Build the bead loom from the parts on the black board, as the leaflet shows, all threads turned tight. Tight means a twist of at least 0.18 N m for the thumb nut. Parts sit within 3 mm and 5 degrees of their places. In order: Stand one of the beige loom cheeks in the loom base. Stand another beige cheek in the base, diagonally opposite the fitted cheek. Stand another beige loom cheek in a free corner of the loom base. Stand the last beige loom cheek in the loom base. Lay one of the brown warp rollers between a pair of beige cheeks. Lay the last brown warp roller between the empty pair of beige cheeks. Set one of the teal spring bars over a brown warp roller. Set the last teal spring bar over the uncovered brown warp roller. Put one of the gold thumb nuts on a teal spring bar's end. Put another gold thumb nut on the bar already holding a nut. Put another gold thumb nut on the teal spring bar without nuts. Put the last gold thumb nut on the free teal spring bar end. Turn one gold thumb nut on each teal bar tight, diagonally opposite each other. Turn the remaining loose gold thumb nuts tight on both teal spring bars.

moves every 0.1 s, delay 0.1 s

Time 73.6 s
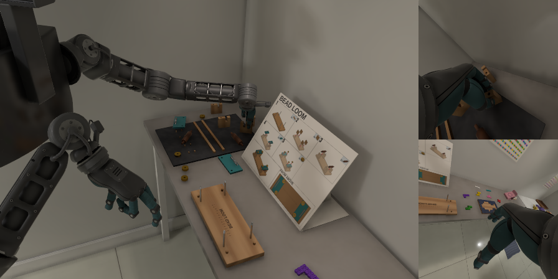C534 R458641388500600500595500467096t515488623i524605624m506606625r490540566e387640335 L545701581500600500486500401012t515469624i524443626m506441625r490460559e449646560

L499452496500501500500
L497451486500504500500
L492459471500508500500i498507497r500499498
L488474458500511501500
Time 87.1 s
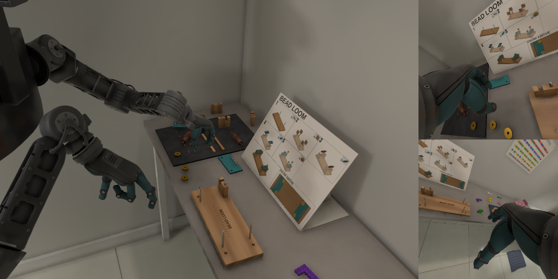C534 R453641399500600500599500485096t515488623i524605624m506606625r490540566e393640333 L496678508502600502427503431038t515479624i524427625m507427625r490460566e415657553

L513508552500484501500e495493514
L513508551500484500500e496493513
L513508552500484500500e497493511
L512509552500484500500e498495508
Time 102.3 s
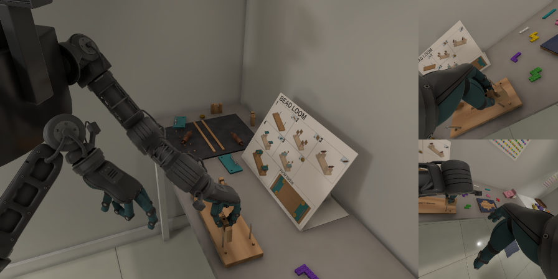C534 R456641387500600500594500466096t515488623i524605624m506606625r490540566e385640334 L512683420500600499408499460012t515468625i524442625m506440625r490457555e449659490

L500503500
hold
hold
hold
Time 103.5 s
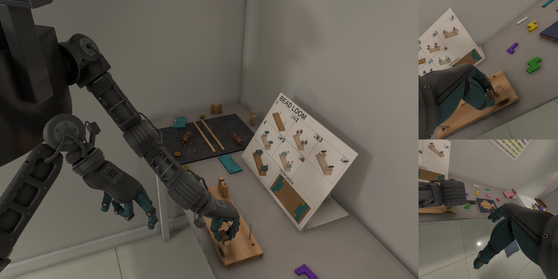C534 R456641387500600500594500466096t515488623i524605624m506606625r490540566e385640334 L512697420499600499408498460012t515468625i524442625m506440625r490457555e446661491

L500506500
hold
L500501500
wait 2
Lt501495499i499503499m500502500
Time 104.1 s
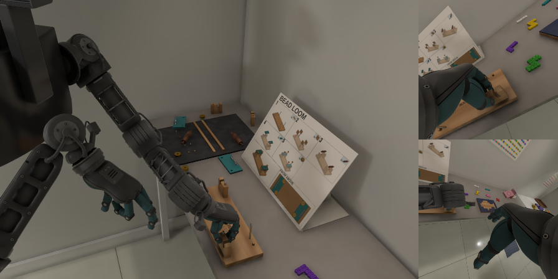C534 R456641387500600500594500466096t515488623i524605624m506606625r490540566e385640334 L512699420499600499408498460012t515468625i524442625m506440625r490457555e445662491

Lt501500500i500500501m500501500
Lt500502500i500498500m500498500
Lt500504500i500496500m500495500
Lt500510500i500489499m500488500r500501503
Li500488499m500490500r500501505
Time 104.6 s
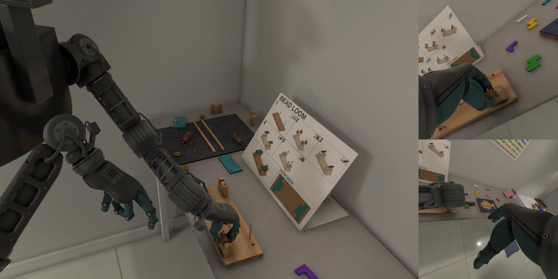C534 R456641387500600500594500466096t515488623i524605624m506606625r490540566e385640334 L512699420499600499408498460022t515473625i524437626m506435625r490457556e445662491

Lt500505500i500491500r500501506
Lr500501506
Lr500501505
Lr500501504
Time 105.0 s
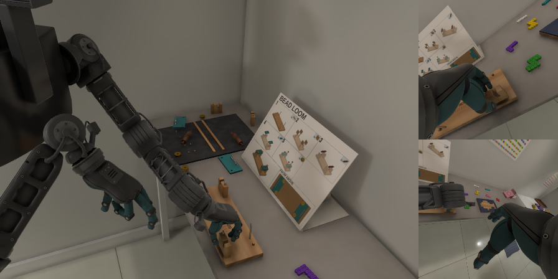C534 R456641387500600500594500466096t515488623i524605624m506606625r490540566e385640334 L512699420499600499408498460035t515478625i524428626m506429625r490459563e445662491

Li500501500
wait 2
L500499500
L500492500
L500480500
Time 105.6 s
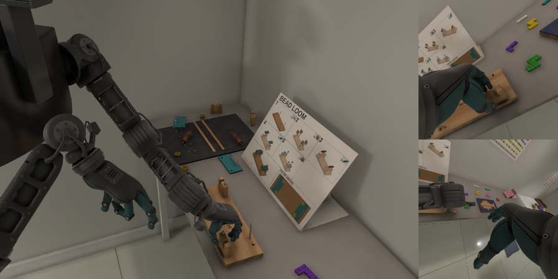C534 R456641387500600500594500466096t515488623i524605624m506606625r490540566e385640334 L512699420499600499408498460034t515478625i524429626m506429625r490460566e445662491

L501466500e510492499
L501454500e513488497
L501454500e512488495
L500464499e509490495
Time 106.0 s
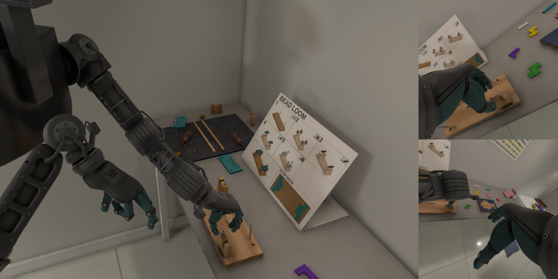C534 R456641387500600500594500466096t515488623i524605624m506606625r490540566e385640334 L512686420499600499408499460034t515478625i524429626m506429625r490460566e448659491

L499479500
L500490500
hold
hold
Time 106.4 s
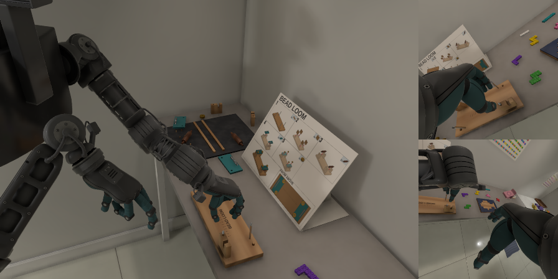C534 R456641387500600500594500466096t515488623i524605624m506606625r490540566e385640334 L512676420499600499408498460034t515478625i524429626m506429625r490460566e451656489

B500500501
B500500511
B500500528
B500500546
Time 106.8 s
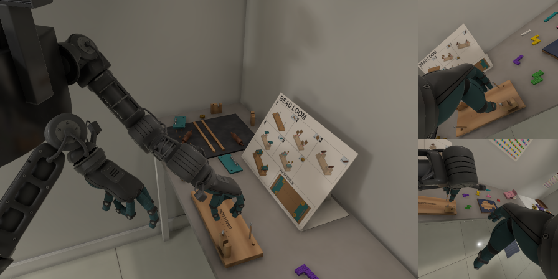C534 R458641390500600500595500469096t515488623i524605624m506606625r490540566e389640335 L513676425499600499410498457034t515478625i524429626m506429625r490460566e450656492

B500500556
B499499556
B499499546
B500500528
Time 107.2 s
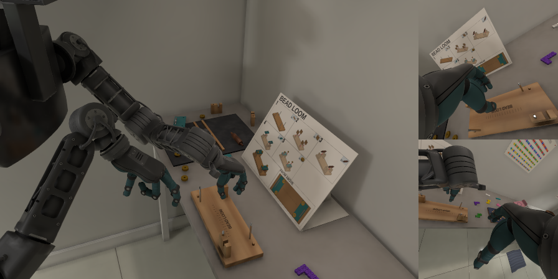C534 R468641404500600500599500484096t515488623i524605624m506606625r490540566e408640339 L516676448499600499417498444034t515478625i524429626m506429625r490460566e444656504

hold
hold
hold
hold
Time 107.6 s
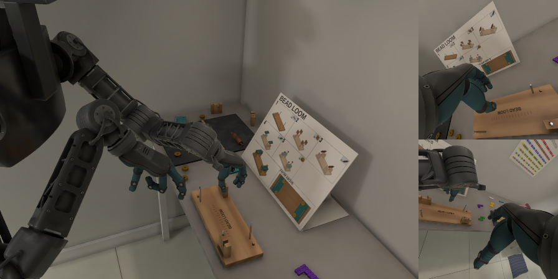C534 R469641406500600500599500486096t515488623i524605624m506606625r490540566e410640340 L517676450499600499418498443034t515478625i524429626m506429625r490460566e443656505

hold
hold
hold
hold
Le493505492
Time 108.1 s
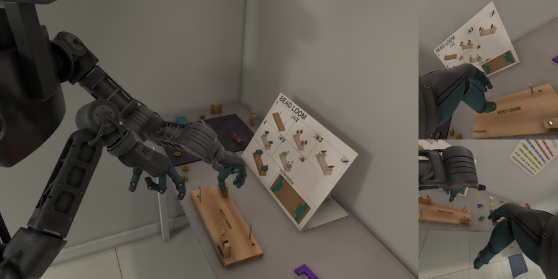C534 R469641406500600500599500486096t515488623i524605624m506606625r490540566e410640340 L517676450499600499418498443034t515478625i524429626m506429625r490460566e443656505

Le485509483
L499500498e480511478
Le480509477
Le480507476
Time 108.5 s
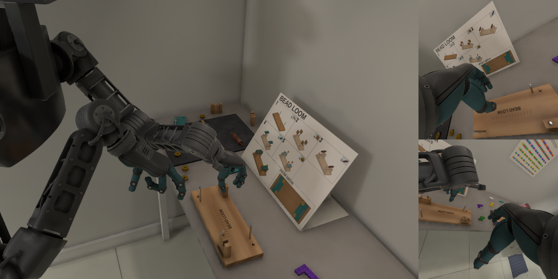C534 R469642406500600500599500486096t515488623i524605624m506606625r490540566e410640340 L517676450499600498418498443034t515478625i524429626m506429625r490460566e436660497

Le484504482
hold
hold
hold
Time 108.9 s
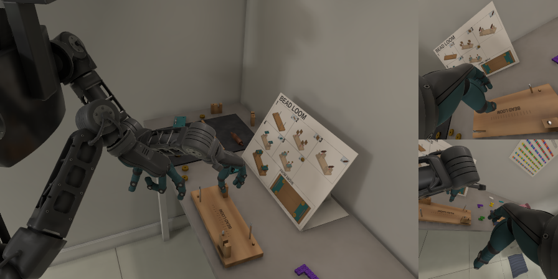C534 R469641406500600500599500486096t515488623i524605624m506606625r490540566e410640340 L517676450499600499418498443034t515478625i524429626m506429625r490460566e432661492

L499501514500497500500t500502500i500498500m500498501e504504514
L498503529500494500500e508506530
L499505545500492500500m500498500e510507545
L498505552500490500500e506507547
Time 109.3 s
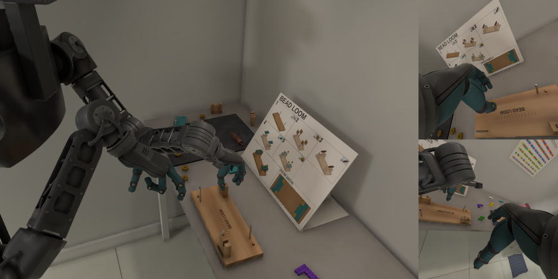C534 R469641406500600500599500486096t515488623i524605624m506606625r490540566e410640340 L516676456499600499421498439037t515479625i524428626m506427626r490460566e434662498

L497505556500489500500e499509540
L497505556500489500500e492510533
L497506556500489501500e490509530
L498506556501489500500
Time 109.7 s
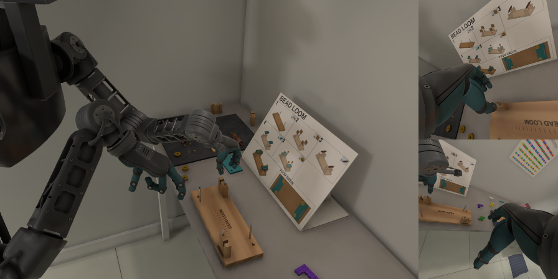C534 R469641406500600500599500486096t515488623i524605624m506606625r490540566e410640340 L515679481500600498432499427038t515480625i524427626m506426625r490460566e433667519

L498505557501489500500
L497506557500489500500
L497506556500489500500
L498506556501489500500e488505519
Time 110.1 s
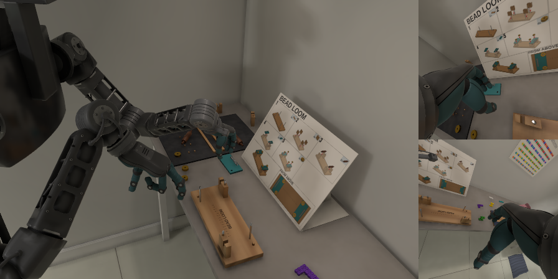C534 R469641406500600500599500486096t515488623i524605624m506606625r490540566e410640340 L514681505500600498444498417038t515480625i524427626m506426625r490460566e427670530

L498505556501489500500e489503519
L498505556501489500500e490501521
L498505557501489500500e492500522
L498506557500489500500e492499521
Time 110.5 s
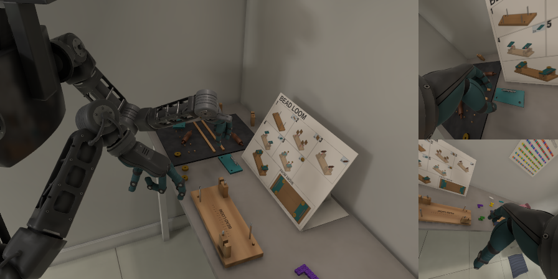C534 R469641406500600500599500486096t515488623i524605624m506606625r490540566e410640340 L513683525500600499456499410038t515480625i524427626m506426625r490460566e424670536

L497506556500489500500e493498520
L497505556500489500500e494497519
L497505556501489500500e495496518
L498505556501489500500e497495517
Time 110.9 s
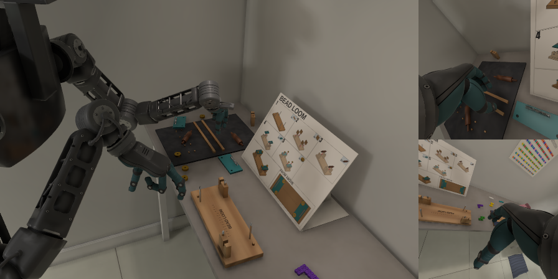C534 R469641406500600500599500486096t515488623i524605624m506606625r490540566e410640340 L512685549500600499471499404038t515480625i524427626m506426625r490460566e421670544

L498505556501489500500e498494517
L497506556500489500500
L497506556500489500500
L498506556501489500500
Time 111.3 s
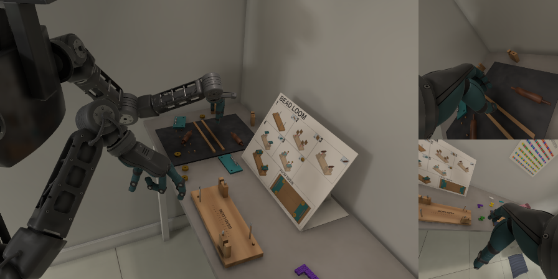C534 R469641406500600500599500486096t515488623i524605624m506606625r490540566e410640340 L510688573500600499487499401038t515480625i524427626m506426625r490460566e420667551

L498505556501489500500
L498505556501489500500
L497505557501489500500
L497505556501489500500e510483517
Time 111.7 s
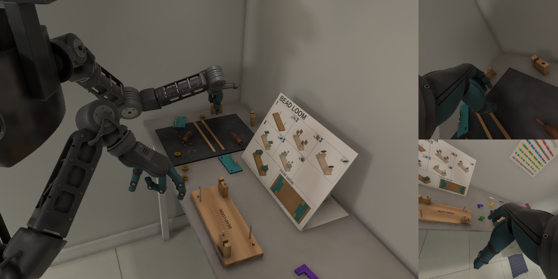C534 R469641406500600500599500486096t515488623i524605624m506606625r490540566e410640340 L509690596500600499503499400038t515480625i524427626m506426625r490460566e422663557

L498504555501489500500
L498504552501490499500
L498503539500493499500
L498502524500495500500
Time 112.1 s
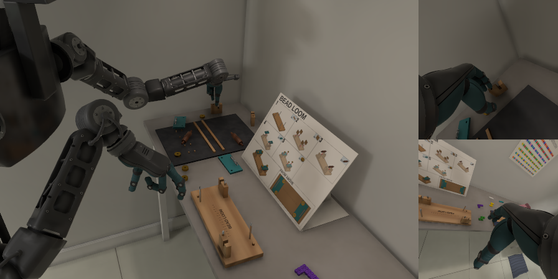C534 R469641406500600500599500486096t515488623i524605624m506606625r490540566e410640340 L508693622500600500520500402038t515480625i524427626m506426625r490460566e428654564

L499502513501497500500
L500501507
L500501504
L500500502
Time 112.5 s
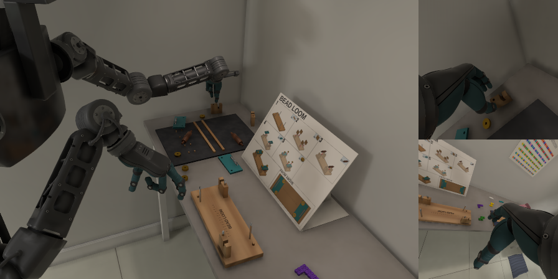C534 R469641406500600500599500486096t515488623i524605624m506606625r490540566e410640340 L508693627500600500524500403038t515480625i524427626m506426625r490460566e430652565

hold
hold
L499509500500501500500
L498517501500502500500
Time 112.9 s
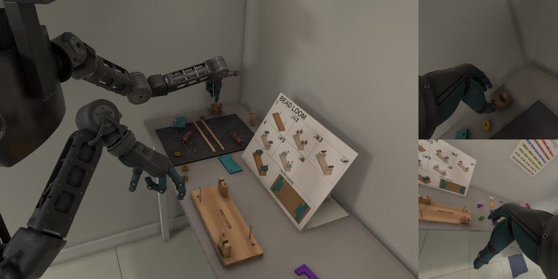C534 R469641406500600500599500486096t515488623i524605624m506606625r490540566e410640340 L508693627500600500523500403038t515480625i524427626m506426625r490460566e430652565

L498521501
L498520501500501500500
L500517500500501500500
L500514499
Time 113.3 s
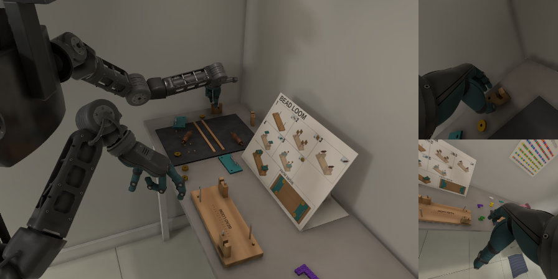C534 R469641406500600500599500486096t515488623i524605624m506606625r490540566e410640340 L507702628500600500521500402038t515480625i524427626m506426625r490460566e429654564

L500508499
L500503500
hold
hold
Lt500493500i500506500m500505500
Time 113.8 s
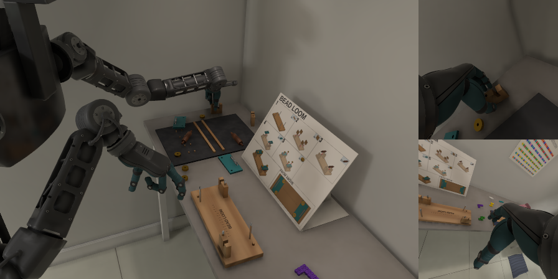C534 R469641406500600500599500486096t515488623i524605624m506606625r490540566e410640340 L507705628500600500521500402038t515480625i524427626m506426625r490460566e429654564

hold
Lt500493500i500506500m500505500
Lt500494500i500506500m500505500
Lt500494500i500506500m500505500
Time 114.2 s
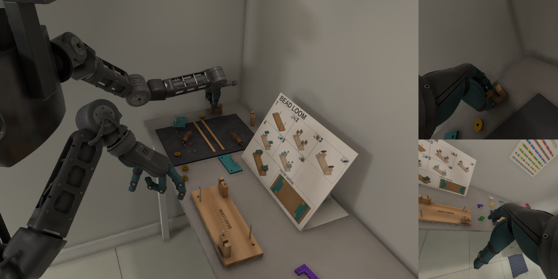C534 R469641406500600500599500486096t515488623i524605624m506606625r490540566e410640340 L507704628500600500521500402025t515473625i524433626m506432625r490460566e429654564

Lt500495500i500506500m500505500
Lt500494500i500506500m500505500
Lt500494500i500506500m500505500
Lt500499499i499501499m500505500
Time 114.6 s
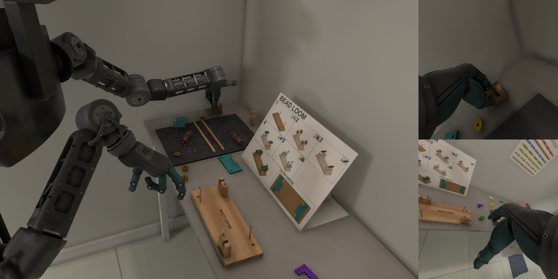C534 R469641406500600500599500486096t515488623i524605624m506606625r490540566e410640340 L507704628500600500521500402013t515467625i525440626m506438625r490460566e429654564

Lt501495499i499503499m500501500
Lt501490497i499505499m500502499r500500499
Lt501485496i499507498m500503498r500500497
Lm500504498
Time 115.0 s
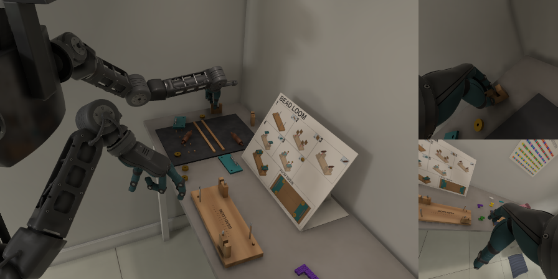C534 R469641406500600500599500486096t515488623i524605624m506606625r490540566e410640340 L507704628500600500521500402012t515467625i524440626m506439626r490460565e429654564

Li499507497r500500497
Lm500505498r500500497
Lt502488496
Lr500500497
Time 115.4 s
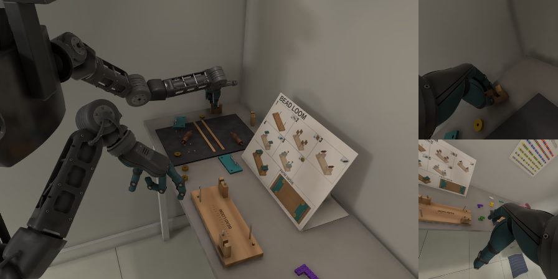C534 R469641406500600500599500486096t515488623i524605624m506606625r490540566e410640340 L507704628500600500521500402012t514466625i525441626m507439625r490460561e429654564

L500498500
L500488500t503488496r500499497
L500475500
L501461501
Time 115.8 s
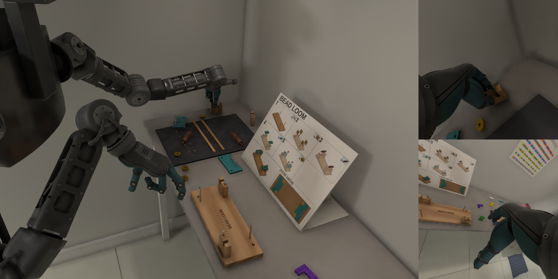C534 R469641406500600500599500486096t515488623i524605624m506606625r490540566e410640340 L507700627500600500521500402012t515466625i525441626m507439625r490459558e428654565

L501453500r500499499
L501450500
L500454500
L500468500t502488497r499499499
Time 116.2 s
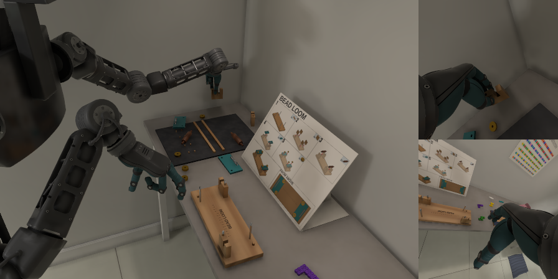C534 R469641406500600500599500486096t515488623i524605624m506606625r490540566e410640340 L507680628500600500521500402012t515466625i525441626m507439625r490458557e429651567

L500483500
L500494500e500497504
hold
hold
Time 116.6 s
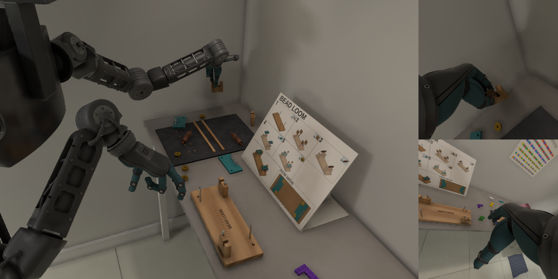C534 R469642406500600500599500486096t515488623i524605624m506606625r490540566e410640340 L507675628500600500521500402012t515466625i525441626m507439625r489457556e430649569

hold
hold
hold
B498499495
B491495481
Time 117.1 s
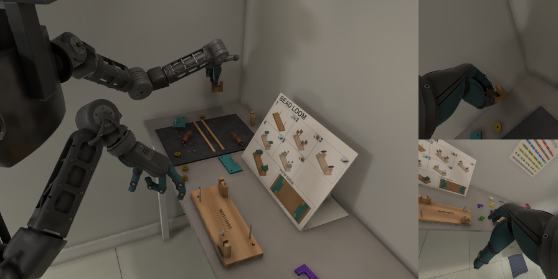C534 R469641406500600500599500486096t515488623i524605624m506606625r490540566e410640340 L507675628500600500521500402012t515466625i525441626m507439625r489457556e430649569

B482489463
B474484448
B472482442
Lm499506497 B476483447
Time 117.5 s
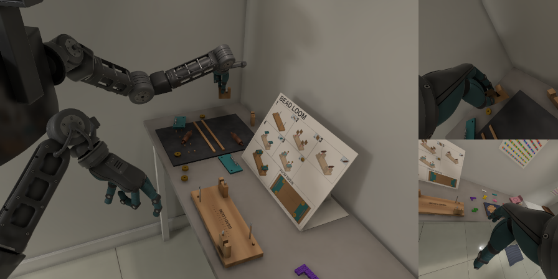C534 R450641388500600500596500473096t515488623i524605624m506606625r490540566e383640331 L518676603500600500507500400012t515466625i525441626m507439625r489457556e434649555

B483487461
B492493480
hold
hold
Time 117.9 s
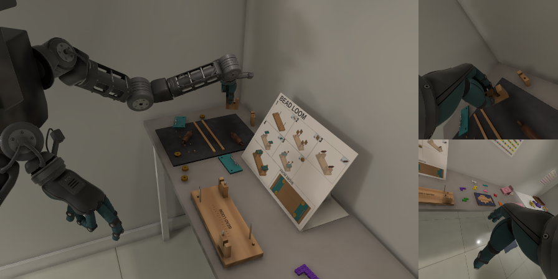C534 R439642379500600500594500465096t515488623i524605624m506606625r490540566e368640327 L523676588500600500500500400011t515467625i525441626m506439625r489457556e435649547

hold
hold
hold
hold
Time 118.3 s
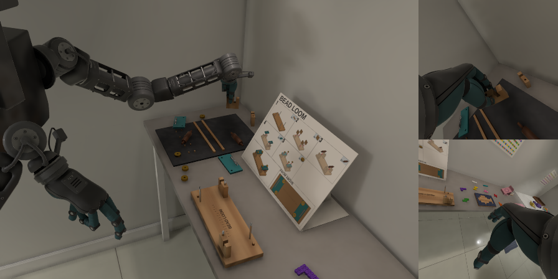C534 R440641380500600500594500466096t515488623i524605624m506606625r490540566e369640328 L523676589500600500500500400011t515467625i525441626m506439625r489457556e436649547

hold
hold
L500500486500503500500
L501500472500506500500
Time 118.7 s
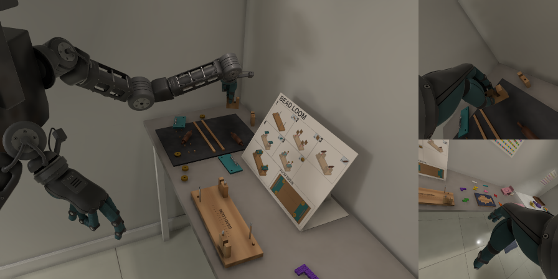C534 R440641380500600500594500466096t515488623i524605624m506606625r490540566e369640327 L523675587500600500499500400011t515467625i525441626m506439625r489457556e435650547

L502501457500508500500
L503501449500510500500
L503501444500511501500
L502500444500511501500
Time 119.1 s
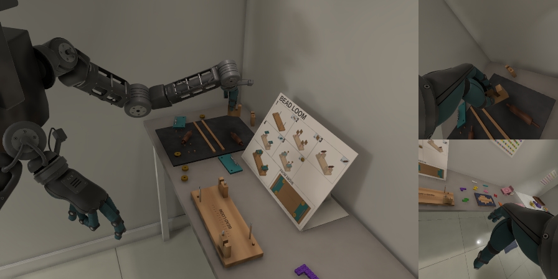C534 R440641380500600500594500466096t515488623i524605624m506606625r490540566e369640327 L524676567500600501485501401011t515467625i525441626m506439625r489457556e433656541

L503500444500511500500
L503500445500511500500
L503501444500511500500e501506485
L503500444500511500500
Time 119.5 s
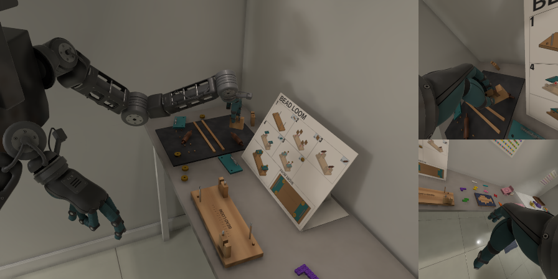C534 R440641380500600500594500466096t515488623i524605624m506606625r490540566e369640327 L525676547500600501471501404011t515467625i525441626m506439625r489457556e433659535

L502500445500511500500t502487496i498506498m500504498
L502500444499511501500
L502501444499512501500
L503500445500512500500
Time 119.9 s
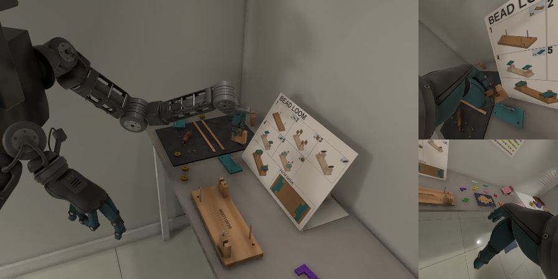C534 R440641380500600500594500466096t515488623i524605624m506606625r490540566e369640327 L527676520500600501454501411012t515466625i524440626m506439625r489457556e435661525

L503500445500511500500
L503500444500511500500
L503500444500511500500
L502501445500511500500e506496478
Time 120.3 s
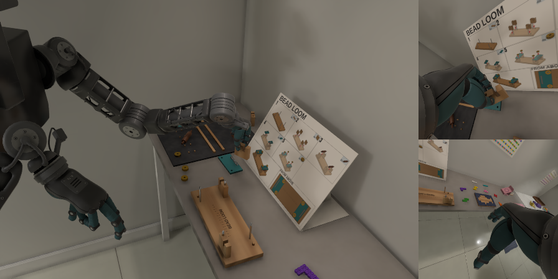C534 R440641380500600500594500466096t515488623i524605624m506606625r490540566e369640327 L528676500500600502442501419012t515466625i524440626m507439625r489457556e436661517

L502501445500511500500
L503500445500511500500
L503500444500511500500
L502500444500511500500
